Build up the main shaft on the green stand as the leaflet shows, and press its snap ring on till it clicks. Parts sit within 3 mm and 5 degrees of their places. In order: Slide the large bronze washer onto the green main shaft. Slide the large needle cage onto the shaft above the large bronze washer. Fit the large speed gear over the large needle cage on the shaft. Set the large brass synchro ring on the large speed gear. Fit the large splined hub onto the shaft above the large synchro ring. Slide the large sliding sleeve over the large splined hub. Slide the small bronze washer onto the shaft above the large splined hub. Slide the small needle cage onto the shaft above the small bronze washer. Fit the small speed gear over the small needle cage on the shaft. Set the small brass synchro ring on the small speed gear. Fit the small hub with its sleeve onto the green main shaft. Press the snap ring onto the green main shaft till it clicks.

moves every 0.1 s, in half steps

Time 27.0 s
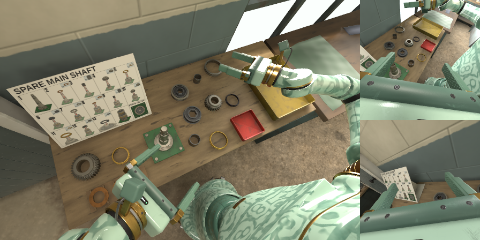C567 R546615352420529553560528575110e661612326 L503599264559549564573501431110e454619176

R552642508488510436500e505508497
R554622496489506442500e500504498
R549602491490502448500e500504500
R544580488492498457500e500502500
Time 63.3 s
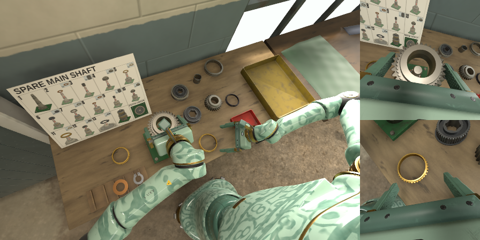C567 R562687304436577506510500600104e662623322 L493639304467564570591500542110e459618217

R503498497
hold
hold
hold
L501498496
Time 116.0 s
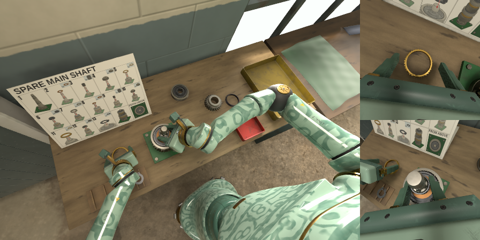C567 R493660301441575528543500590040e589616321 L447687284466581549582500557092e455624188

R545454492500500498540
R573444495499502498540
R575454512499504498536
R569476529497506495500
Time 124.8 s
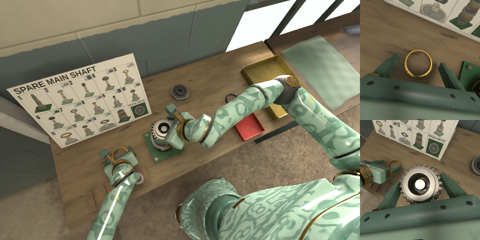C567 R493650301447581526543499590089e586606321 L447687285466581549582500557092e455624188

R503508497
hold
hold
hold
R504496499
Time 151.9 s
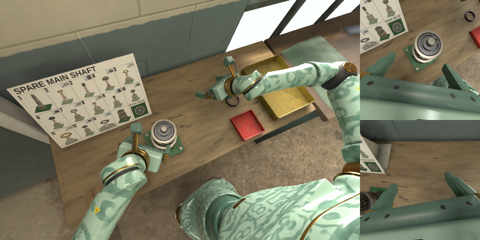C567 R537647348458578546574500567110e631601334 L483637285514582555597500475110e451604187

L451498456502474499500
L464500469502482499500
L479500485500490498500
L491500494500496500500
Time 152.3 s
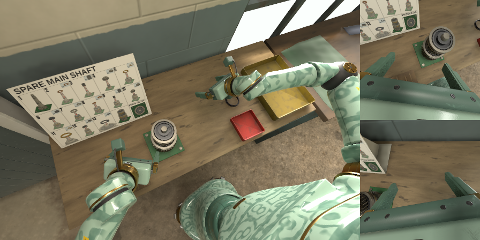C567 R537647348458578546574500567110e631601334 L475637278507581559599499490110e451603176

hold
hold
hold
hold
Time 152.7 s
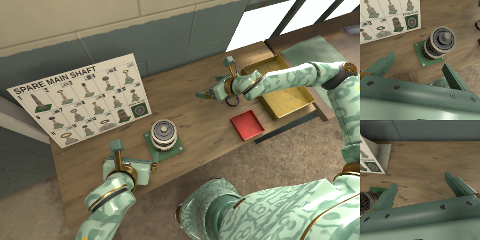C567 R537647348458578546575500567110e631601334 L474637278506581558600500490110e451603176

hold
hold
hold
hold
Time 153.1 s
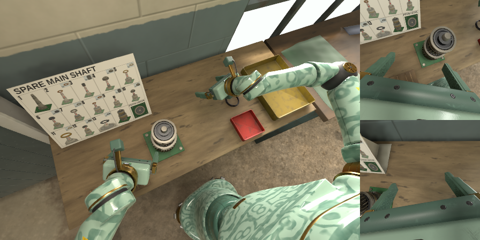C567 R537647348458578546575500567110e631601334 L474637278506581558599500490110e451603176

done
